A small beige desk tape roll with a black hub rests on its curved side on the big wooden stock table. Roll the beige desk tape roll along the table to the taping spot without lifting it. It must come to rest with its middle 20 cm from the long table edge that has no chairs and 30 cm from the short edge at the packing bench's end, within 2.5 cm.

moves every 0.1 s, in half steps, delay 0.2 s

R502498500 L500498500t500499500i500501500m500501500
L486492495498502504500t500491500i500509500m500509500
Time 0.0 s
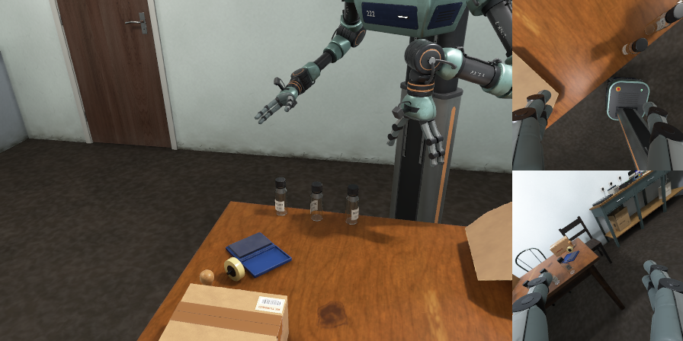C527 R509627618448529420432543559126t500425646i512574647m488574647e595575710 L594613497500600500450500587126t500575645i512426647m488426647e670576506

L463484485496506510500t500488500i500512500m500512500
R500500502 L439474474495510514500t500489500i500511500m500511500
L421466467495514518500t500491500i500511500m500511500
L410462464493516522500t500493500i500511500m500511500
L408462462493516522500t500494500i500511500m500511500
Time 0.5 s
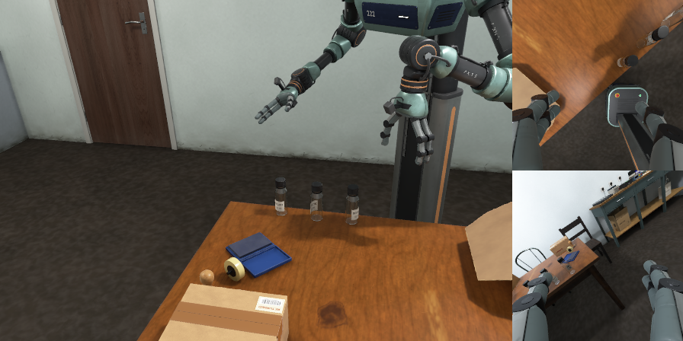C527 R509627618448529420432543559126t500425646i512574647m488574647e595575710 L585610493492600498455498589107t500563646i512438647m488438647e664580507

L410462462493516522500t500494500i500511500m500511500
L410460462493516524500t500494500i500511500m500511500
L410460462491514524500t500493500i500511500m500511500
L408460462491514524500t500492500i500511500m500511500
L410462464491516522500t500491500i500511500m500511500
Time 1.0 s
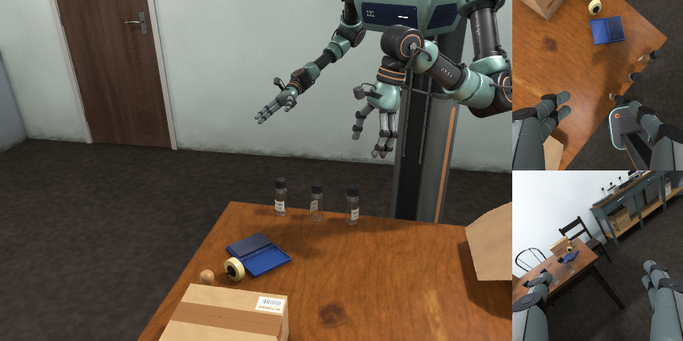C527 R509627618448529420432543559126t500425646i512574647m488574647e595575710 L560600483472596495469496595081t500553646i512455647m488455647e644584507

L412462463491516522500t500491500i500505500m500505500
L412462461493514524500t500491500i500504500m500504500
L412462461493514524500t500491500
L412462463493514522500t500498499i500504499m500504499
L410460462491516522500t500489498i500511498m500511498
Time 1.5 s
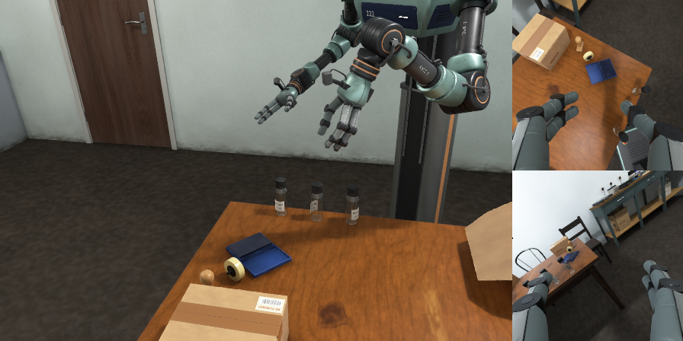C527 R509627618448529420432543559126t500425646i512574647m488574647e595575710 L535590473452588494483497599058t500541646i512465647m488465647e625581507

L410462462491516524500t500497499i500502499m500502499
L412464461493514524500t500488498i500507499m500507499
L412462461493514522500t500501501i500495501m500495501
L412460461493514522500
L412462461493514524500
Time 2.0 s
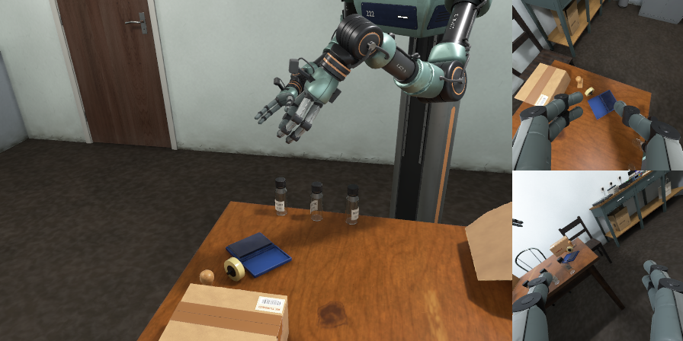C527 R509627618448529420432543559126t500425646i512574647m488574647e595575710 L510580462435576497498502600041t500530644i512472646m488472646e609572505

L412462459493514524500
L421466465493514520500
L431470469493512518500
L449478478495508514500
L469486487496504510500
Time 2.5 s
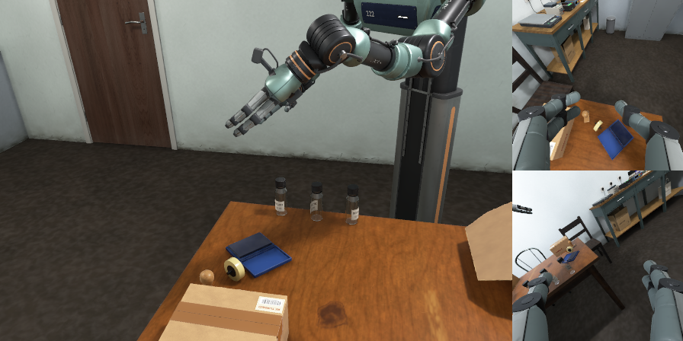C527 R509627618448529420432543559126t500425646i512574647m488574647e596575710 L487571453422562503510508599049t500534646i512467647m488467647e594555501

L486490493498502506500
L496494496
L500496498
hold
hold
